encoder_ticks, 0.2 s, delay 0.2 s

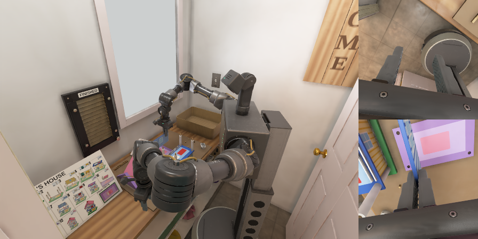R joints 110 29 -115 106 -71 12 101, 521 -224 204, 2 0 -100, 90 -44 1, 4. L joints 127 51 -128 120 -72 16 -32, 448 369 242, 0 -1 -100, -11 -99 1, 46. Torso joints 761. Base. Camera 217 827 924, 16 -86 -48, -98 -18 -1
3305,2379,739,3249,1243,2190,3199,4,3490,2627,595,3410,1229,2228,1682,46,761,0,0,2048

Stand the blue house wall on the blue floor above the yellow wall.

3341,2361,756,3437,1269,2176,3400,0,3489,2627,595,3410,1230,2226,1682,46,761,0,0,2048
